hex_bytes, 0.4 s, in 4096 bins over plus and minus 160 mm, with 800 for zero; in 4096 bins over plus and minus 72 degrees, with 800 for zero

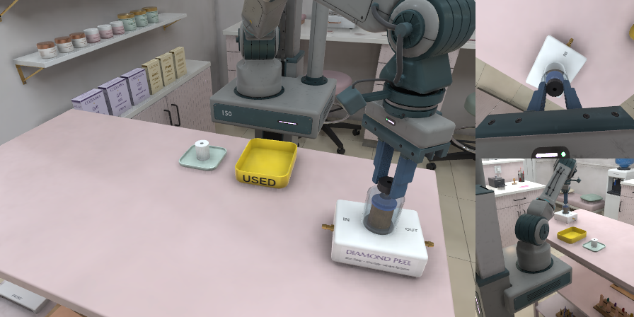R 215 307 399, 0 100 0, -32 0 95, 29. Base. Camera 445, -2 54 84, 100 4 0

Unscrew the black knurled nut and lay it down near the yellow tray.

8027FB7EB8017FB2C0FF2800800800
